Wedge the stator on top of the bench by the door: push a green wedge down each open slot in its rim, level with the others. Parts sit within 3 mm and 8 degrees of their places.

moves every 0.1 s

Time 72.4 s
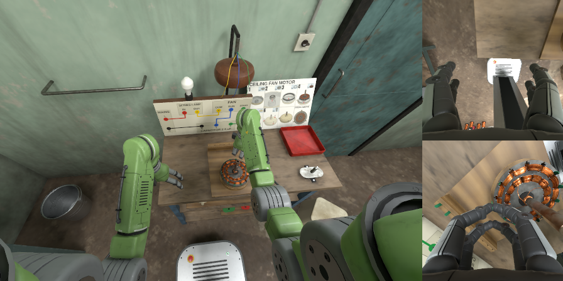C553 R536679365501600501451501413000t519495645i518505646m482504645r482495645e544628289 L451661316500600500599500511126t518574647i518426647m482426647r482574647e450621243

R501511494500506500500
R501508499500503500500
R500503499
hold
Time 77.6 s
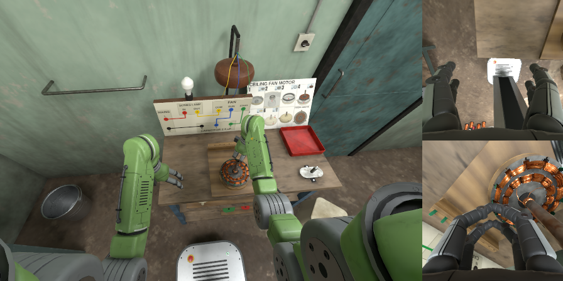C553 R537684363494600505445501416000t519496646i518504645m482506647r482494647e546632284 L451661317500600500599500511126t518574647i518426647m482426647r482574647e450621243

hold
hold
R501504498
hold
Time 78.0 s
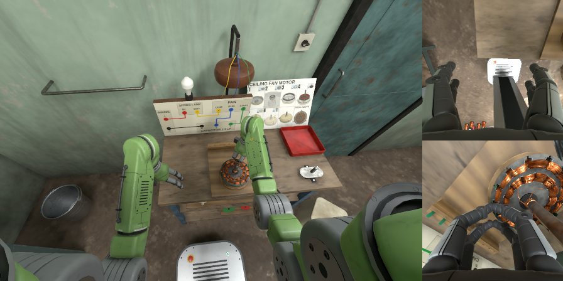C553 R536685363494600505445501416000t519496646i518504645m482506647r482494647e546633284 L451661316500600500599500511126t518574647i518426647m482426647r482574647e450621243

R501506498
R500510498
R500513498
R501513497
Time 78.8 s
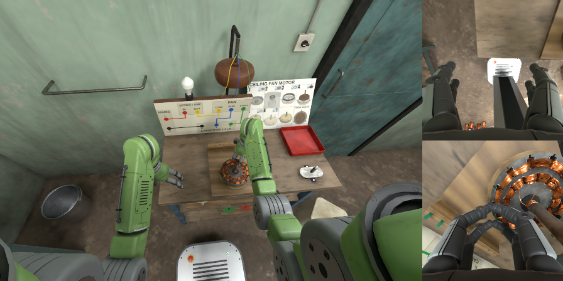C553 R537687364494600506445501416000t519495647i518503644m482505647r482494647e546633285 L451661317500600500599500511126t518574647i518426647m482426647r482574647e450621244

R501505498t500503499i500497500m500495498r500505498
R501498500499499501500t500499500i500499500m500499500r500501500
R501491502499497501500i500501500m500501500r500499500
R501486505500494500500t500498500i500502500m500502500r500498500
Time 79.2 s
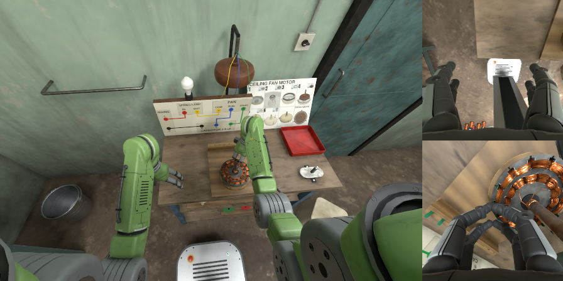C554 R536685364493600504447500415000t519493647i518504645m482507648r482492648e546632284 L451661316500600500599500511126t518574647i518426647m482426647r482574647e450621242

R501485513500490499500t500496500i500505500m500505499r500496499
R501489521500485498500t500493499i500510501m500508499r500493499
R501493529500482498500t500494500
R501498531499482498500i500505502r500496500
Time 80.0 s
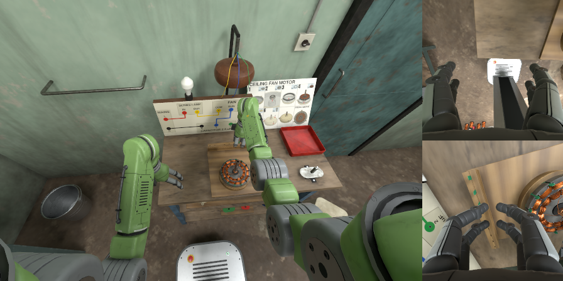C554 R537682386497600500493499400012t519486647i518514646m482515647r482486647e544619307 L451661316500600500599500511126t518574647i518426647m482426647r482574647e450621242

R497507521501484498500
R497512514501487499500
R498515506501491499500
R499513500501495498500
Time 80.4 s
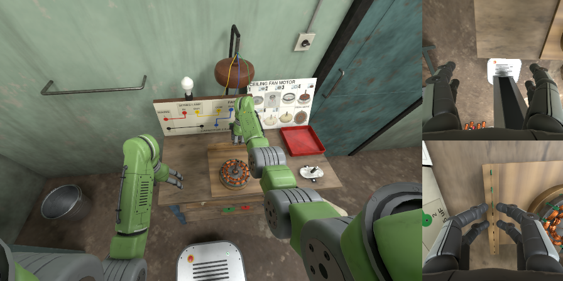C554 R536688391499600499509499400013t519485647i518514646m482515647r482486647e543614315 L451661316500600500599500511126t518574647i518426647m482426647r482574647e450621242

R500508498
hold
hold
hold
Rt500503500i500498500m500497500r500503500
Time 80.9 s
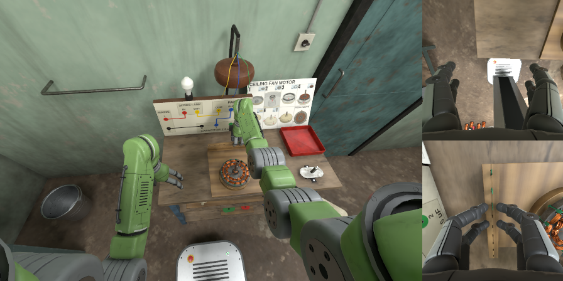C554 R536689391500600500510500401013t519485647i518514646m482515647r482486647e542615315 L451661316500600500599500511126t518574647i518426647m482426647r482574647e450621242

R499499499t500505500i500496500m500495500r500505500
Rt500505500r500505500
Rt500505500i500496500m500495500r500505500
R500499498t500505500i500496500m500495500r500505500
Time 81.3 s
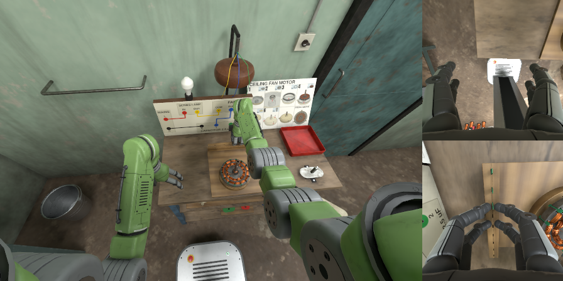C554 R535689391500600500510500401003t519491647i518510646m482510647r482491647e542615315 L451661316500600500599500511126t518574647i518426647m482426647r482574647e450621242

Rt500505500i500496500m500495500r500505500
Ri500496500m500495500
R500497499t500506497i500492496m500492496r500508496
R500489498t500516491i500477487m500477487r500523486
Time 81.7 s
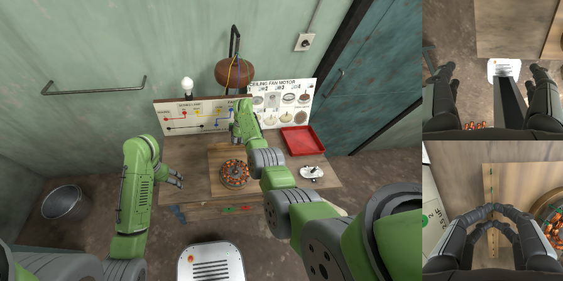C554 R535689391500600500510500401000t519494647i518509647m482507647r482493647e542615315 L451661316500600500599500511126t518574647i518426647m482426647r482574647e450621242

R500480497500499500500t500525484i500465476m500466475r500535475
R504476490501496500500t500526482i500463473m500464472r500537472
R510477480500492500500t500526483m500463473r500537473
R517485465500489500500m500464474
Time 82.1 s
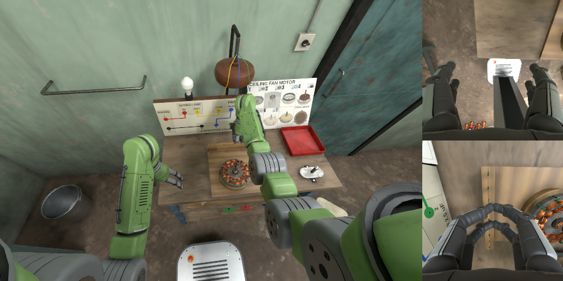C554 R537680387500600501515501401000t519496645i518507646m482505645r482495646e543617309 L451661316500600500599500511126t518574647i518426647m482426647r482574647e450621242

R522491454500487500500
R523498447499486500500
R521499446499486500500
R518501444499486500500
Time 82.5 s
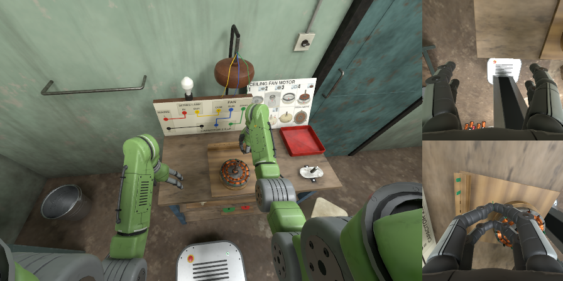C553 R546678368500600502534502406000t519496645i518507646m482505645r482495646e547625290 L451661316500600500599500511126t518574647i518426647m482426647r482574647e450621243

R515501443499486499500
R512500444498485499500
R510500446498486500500
R505500452499488500500
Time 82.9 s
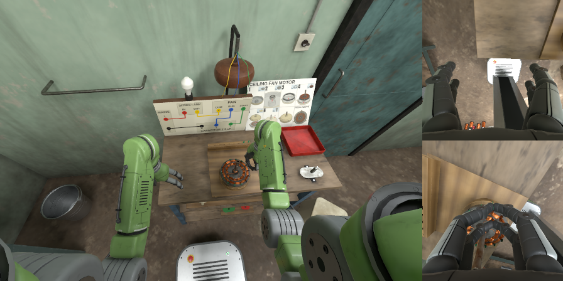C553 R551678349500600501550501413000t519496645i518507646m482505645r482495646e549628269 L451661316500600500599500511126t518574647i518426647m482426647r482574647e450621243

R499501460499490500500
R487501470499490499500
R476501478499491500500
R472503484499491500500
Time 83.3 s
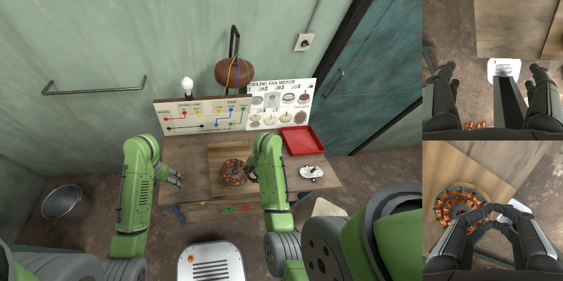C553 R547678333500600501563501422000t519496645i518507646m482505645r482495646e548628257 L451661317500600500599500511126t518574647i518426647m482426647r482574647e450621243

R475506488499492500500
R485510492500495500500
R494511496500497501500
R499507499
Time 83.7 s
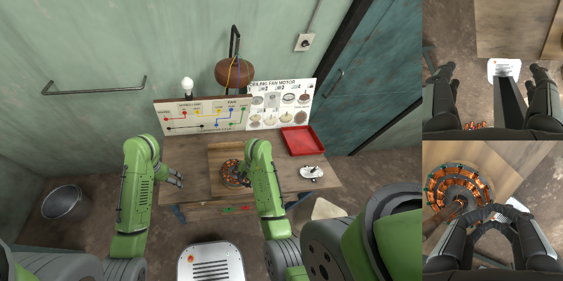C553 R540682330500600501569500428000t519496645i518507646m482505645r482495646e548630253 L451661317500600500599500511126t518574647i518426647m482426647r482574647e450621243

hold
hold
hold
R499501499
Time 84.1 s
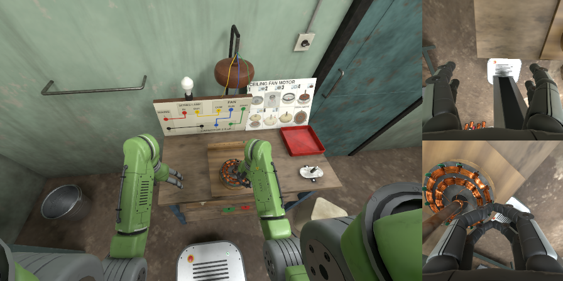C553 R540682330499600500570501428000t519496645i518507646m482505645r482495646e548630254 L451661316500600500599500511126t518574647i518426647m482426647r482574647e450621243

R499502499
R500502499
hold
R500500499
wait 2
R500501499
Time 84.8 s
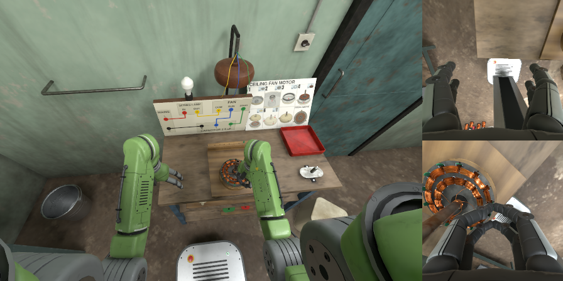C553 R539683330499600500570501428000t519496645i518507646m482505645r482495646e548630254 L451661316500600500599500511126t518574647i518426647m482426647r482574647e450621243

R500502499
R500503499
R500504499
R499506499
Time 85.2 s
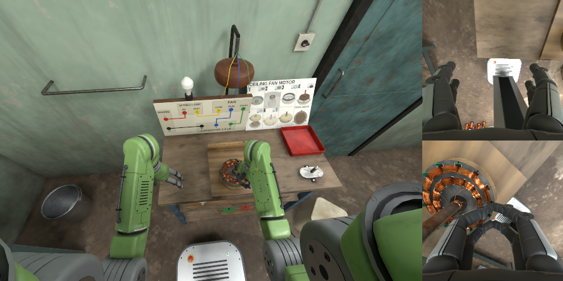C553 R539685330499600500569501428000t519496645i518507645m482505645r482495646e548631254 L451661316500600500599500511126t518574647i518426647m482426647r482574647e450621243

R499506499
R499505499
hold
hold
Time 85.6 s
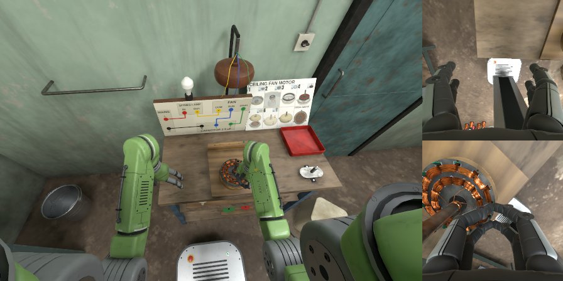C553 R539686330500600501569501428000t519496645i518507645m482505645r482495646e548631254 L451661317500600500599500511126t518574647i518426647m482426647r482574647e450621243

hold
R500500500t500513493i500479489m500480489r500521489
R500499500t500501500i500499500m500499500r500501500
R501498500499499501500t500499500i500501500m500501500r500499500
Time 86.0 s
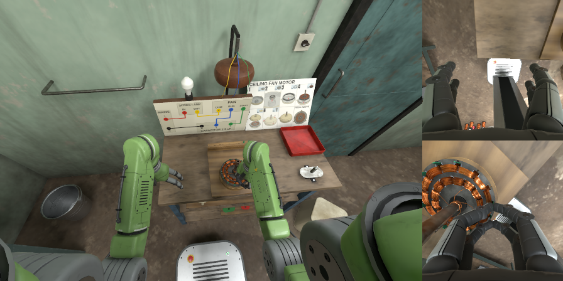C553 R539686330500600501569501428000t519496646i518507645m482505646r482495646e548631254 L451661317500600500599500511126t518574647i518426647m482426647r482574647e450621243

R501496500498499502500t500499500i500501500m500501500r500499500
R501491500496500504500t500499499i500501499m500501499r500499499
R501486500495500505500t500498499i500502499m500502499r500498499
R501488500t500493500i500506500m500505500r500494500
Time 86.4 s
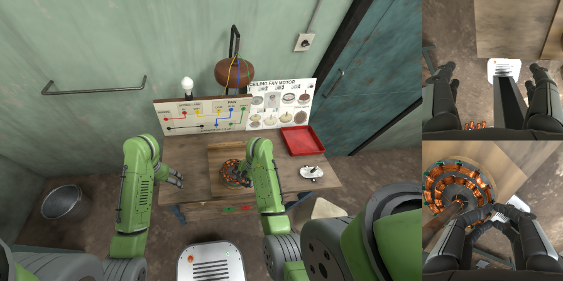C553 R539683330496600497570501428000t519494646i518509646m482508646r482493646e548629257 L451661316500600500599500511126t518574647i518426647m482426647r482574647e450621243

Ri500505501m500505501
Ri500503501m500505501
hold
Rt500502500i500499500m500498500r500503500
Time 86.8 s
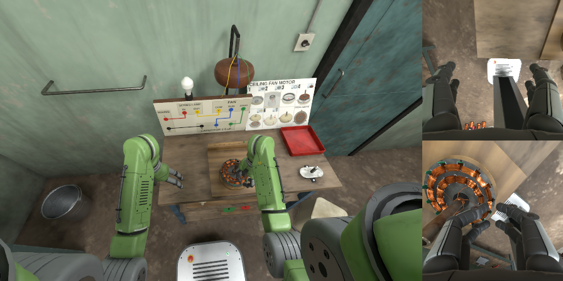C553 R539681330494600495570500429011t519487646i518514646m482513646r482487646e548629257 L451661316500600500599500511126t518574647i518426647m482426647r482574647e450621243

Rt500504500i500496500m500495500r500505500
hold
Rt500504500i500496500m500495500r500505500
Rt500504500i500496500m500495500r500505500
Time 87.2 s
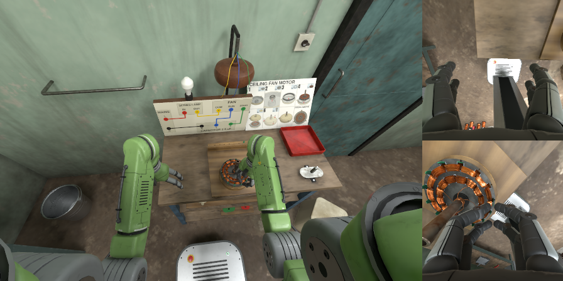C553 R539681330494600495570500429004t519491646i518511646m482508647r482492647e548629257 L451661316500600500599500511126t518574647i518426647m482426647r482574647e450621243

Rt500504500i500496500
R500500499t500504501i500496501
R500503498i500496500
R501505497t500507496i500489495m500487494r500513494
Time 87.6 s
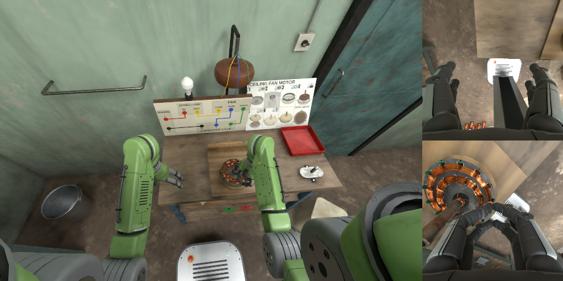C553 R539682330494600495570500429000t519494648i518508648m482507647r482493647e548629257 L451661316500600500599500511126t518574647i518426647m482426647r482574647e450621243

R501504497t500508496i500488495
Rt500506497i500492496m500488495r500512495
hold
hold
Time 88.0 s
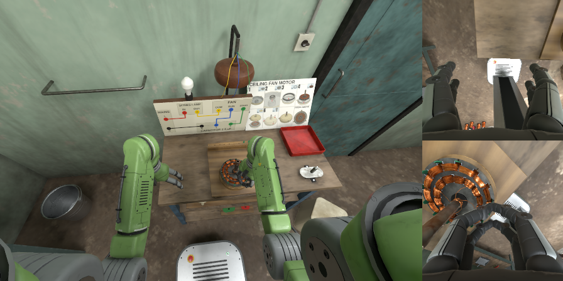C553 R540683330494600495570501429000t519497646i518504646m482506647r482494647e548629257 L451661317500600500599500511126t518574647i518426647m482426647r482574647e450621243

R500504498
R501508497
R501510497
R501511497
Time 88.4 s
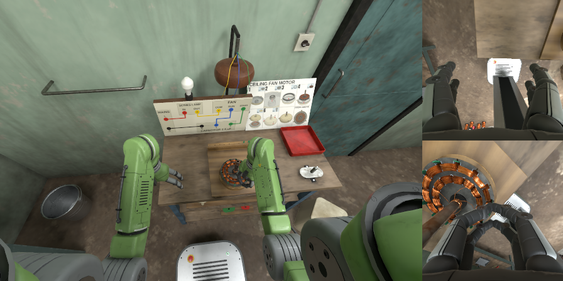C553 R540684330494600496570501429000t519496646i518504645m482506647r482494647e548630257 L451661317500600500599500511126t518574647i518426647m482426647r482574647e450621243

R500509497
hold
hold
R501508497
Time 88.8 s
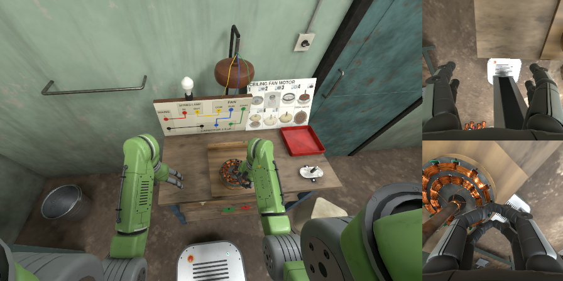C553 R540685330494600496570501429000t519496646i518504645m482506647r482494647e548630256 L451661317500600500599500511126t518574647i518426647m482426647r482574647e450621243

R501512497
R500515497
R501515496
R501513496
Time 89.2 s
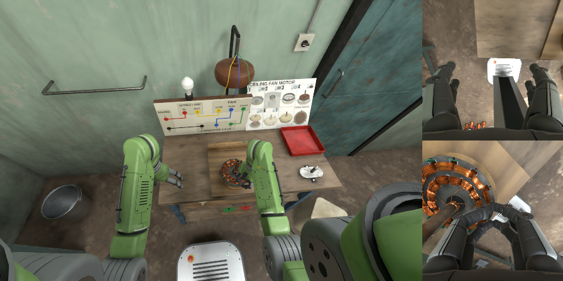C553 R540687330494600496570501429000t519499644i518507647m482506647r482495647e548631256 L451661317500600500599500511126t518574647i518426647m482426647r482574647e450621244

Ri500490496
Ri500489495
R502511496497501501500t499503499i500487494m500487494r500512494
R502511496t499501500i500491496m500488495r500511495
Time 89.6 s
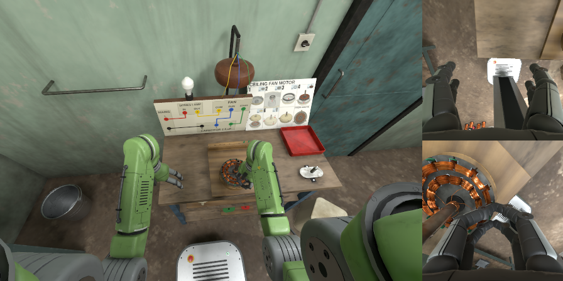C553 R540687330494600496570501429000t519500643i518508647m482506647r482495647e548631256 L451661317500600500599500511126t518574647i518426647m482426647r482574647e450621244

Rr500511496
R502510496r500510496
R501505498t500497502i500495498m500492496r500506497
R502498500t500490503i500501499m500501498r500497499
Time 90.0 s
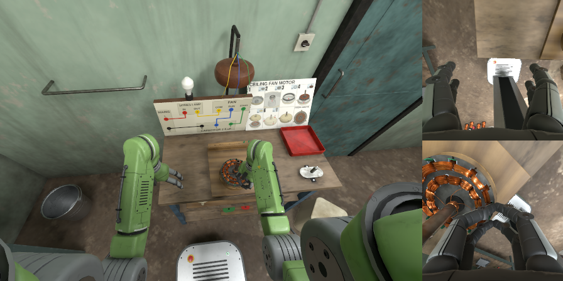C553 R540687330494600495570501428000t518499643i518509647m482507647r482495647e548631257 L451661317500600500599500511126t518574647i518426647m482426647r482574647e450621244

R504491501499501500500t500486503i500505499m500507499r500491499
R507485503500503500500i500505499m500508500r500491500
R516485506501506500500t500492502
R526490510501509499500m500503500
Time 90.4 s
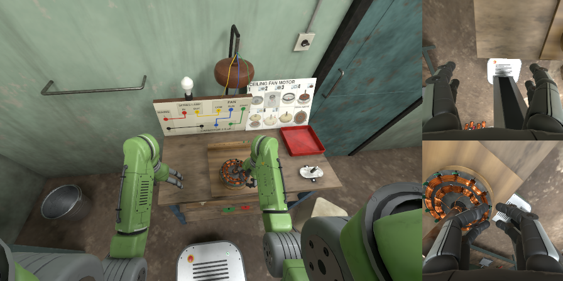C553 R543683331494600496567501426011t518486646i518513646m482513647r482487647e548630257 L451661316500600500599500511126t518574647i518426647m482426647r482574647e450621243

R528495515501509499500t500499500r500499500
R523498520500508499500
R513500529500509498500
R505500538501511498500
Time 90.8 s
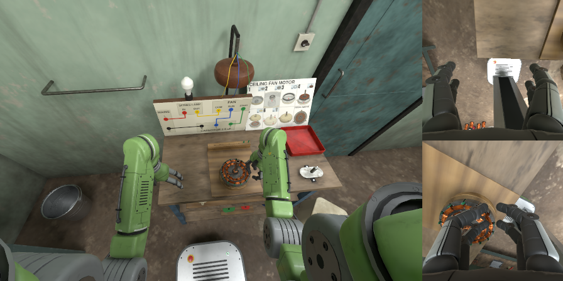C553 R552682342495600497555500416013t518485646i518514647m482514647r482486647e549629266 L451661317500600500599500511126t518574647i518426647m482426647r482574647e450621243

R499500546501512498500
R497499551501513499500
R494499554502514499500
R492499554502514499500
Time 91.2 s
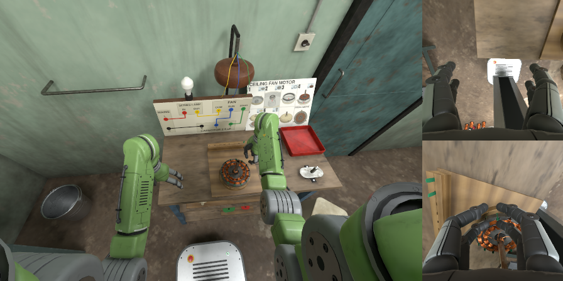C554 R551682360496600498540499409013t518485646i518514647m482514647r482486647e550627285 L451661316500600500599500511126t518574647i518426647m482426647r482574647e450621243

R489499553502514499500
R486499552502514499500
R484500549502513498500
R484502543502512498500
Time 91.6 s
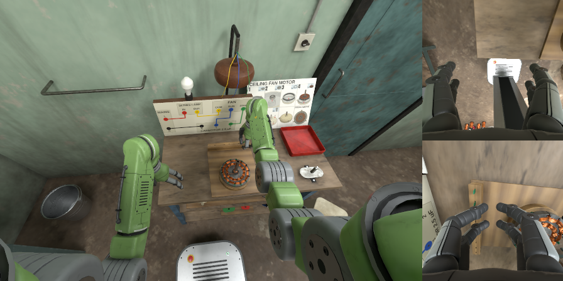C554 R545682384498600499520499402013t518485646i518514647m482514647r482486647e548620305 L451661316500600500599500511126t518574647i518426647m482426647r482574647e450621242

R487508531502510499500
R491513519501507499500
R496515508501505499500
R498513502
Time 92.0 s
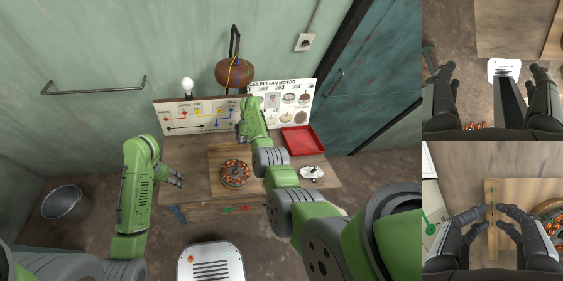C554 R543688391500600499510499401013t518485646i518514647m482514647r482486647e546614315 L451661316500600500599500511126t518574647i518426647m482426647r482574647e450621242

R499509498
hold
R500500499
hold
Rt500502500i500497500m500497500r500503500
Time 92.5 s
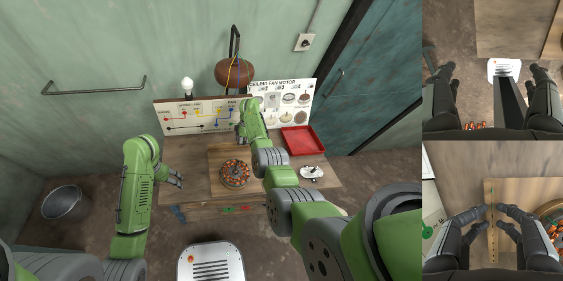C554 R542689392500600500510500401013t518485646i518514647m482514647r482486647e545615315 L451661316500600500599500511126t518574647i518426647m482426647r482574647e450621242

Rt500504500i500495500m500495500r500505500
Rr500505500
Rt500504500i500495500m500495500r500505500
Rt500504500i500495500m500495500r500505500
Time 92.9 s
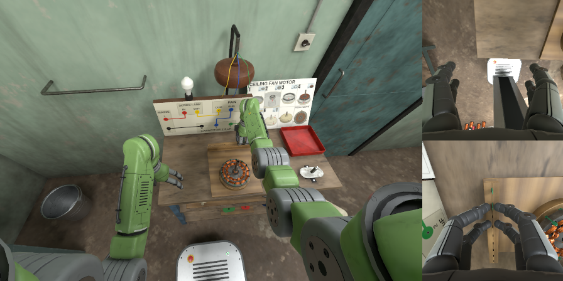C554 R542689392500600500510500401005t518489646i518510647m482510647r482490647e546615315 L451661316500600500599500511126t518574647i518426647m482426647r482574647e450621242

Rt500504500i500495500m500495500r500505500
R500497499t500504500i500496500m500496500r500504500
R500488498t500504499i500493497m500493497r500507497
R501479496500497500500t500514492i500478487m500478487r500522487
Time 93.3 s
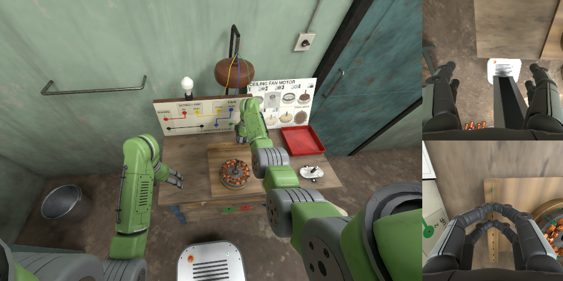C554 R543688392500600500510500401000t518493647i518507647m482506647r482493647e546615315 L451661316500600500599500511126t518574647i518426647m482426647r482574647e450621242

R504476488500492500500t500523485i500465475m500466475r500535475
R507479478500486500500t500526483i500463472m500463472r500538472
R511486467500482500500m500463473
R513492461500480500500
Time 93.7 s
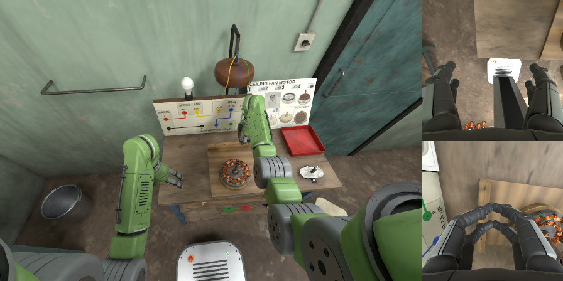C554 R545679384500600501527501404000t518494645i518505646m482505645r482495646e547619306 L451661316500600500599500511126t518574647i518426647m482426647r482574647e450621242

R513498458499480499500
R512500458499480499500
R511501457499479500500
R510500457499479500500
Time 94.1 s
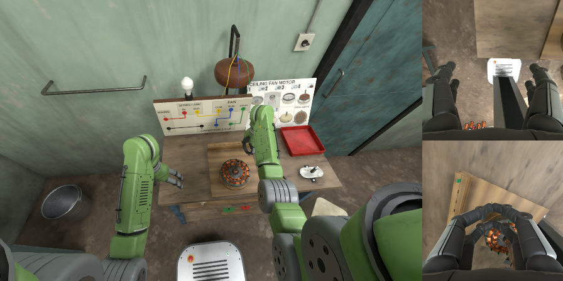C554 R550678368500600501554501416000t518494645i518505646m482505645r482495646e549625290 L451661316500600500599500511126t518574647i518426647m482426647r482574647e450621243

R508500457499479500500
R506500457499480500500
R505501458499480500500
R502501459499480499500
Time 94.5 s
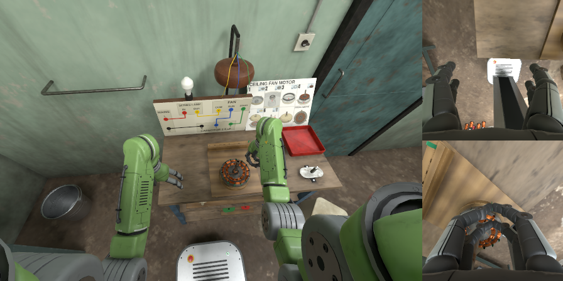C553 R553678351499600501575501434000t518494645i518505646m482505645r482495646e549627274 L451661316500600500599500511126t518574647i518426647m482426647r482574647e450621243

R495501464499481499500
R487501470499483500500
R482503477499484500500
R482506481499486500500e498495482 Le500501500
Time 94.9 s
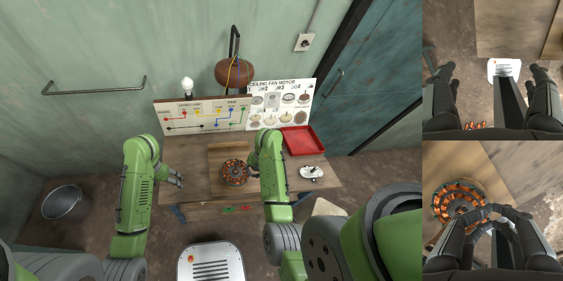C553 R549679338500600501589500455000t518494645i518505646m482505645r482495646e548627262 L451661317500600500599500511126t518574647i518426647m482426647r482574647e450621243

R488509488500489500500
R495511494500493500500
R499508498
hold
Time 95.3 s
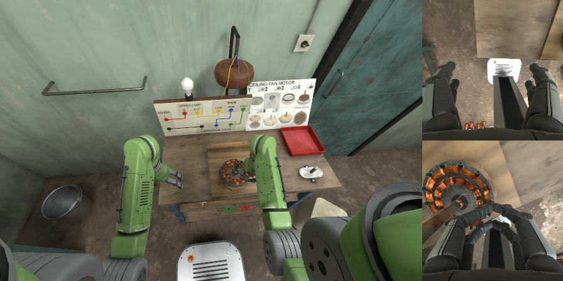C553 R546684336500600501594500466000t518494645i518505646m482505645r482495646e548628258 L451662317500600500599500511126t518574647i518426647m482426647r482574647e450622243

R500500499500500501500
hold
hold
R501500499500501500500
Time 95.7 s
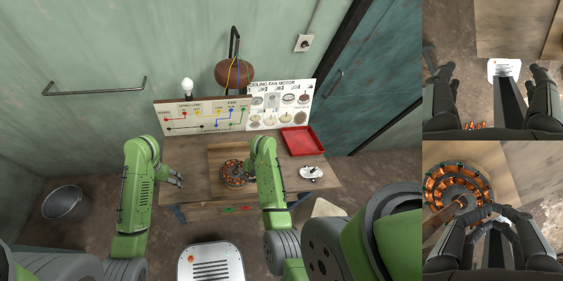C553 R546684335499600500594501466000t518494645i518505646m482505645r482495646e548628258 L451662316500600500599500511126t518574647i518426647m482426647r482574647e450622243

R502501499
R501502499
hold
hold
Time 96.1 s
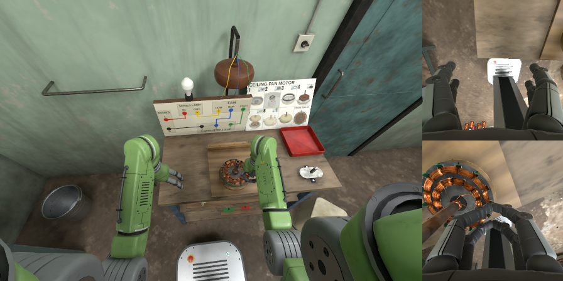C553 R546685335499600500594501465000t518494645i518505646m482505645r482495646e548628258 L451662316500600500599500511126t518574647i518426647m482426647r482574647e450622243

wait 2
R500501498
R500503498
R500504499
R500505499
